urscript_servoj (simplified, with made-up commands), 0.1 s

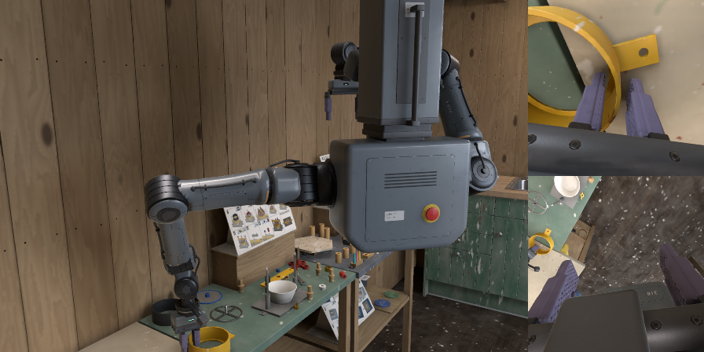R joints 157 0 -141 69 80 104 -63, 392 5 693, 0 0 -100, 0 -100 0, 94. L joints 75 102 -127 108 -39 -11 108, 171 554 23, 0 0 -100, -31 95 0, 27. Torso joints 755. Base. Camera -1065 506 774, 97 -15 -18, -16 -99 -2
right: servoj([2.7396, -0.0076, -2.4568, 1.2040, 1.3961, 1.8196, -1.1049])
right: rq_move(0)
left: servoj([1.3050, 1.7716, -2.2198, 1.8898, -0.6739, -0.2001, 1.8894])
left: rq_move(183)
set_torso([0.755])
set_base([0.000, 0.000, 0.0000])

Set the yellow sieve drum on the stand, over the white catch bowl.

left: rq_move(255)
set_base([0.000, 0.000, 0.0001])
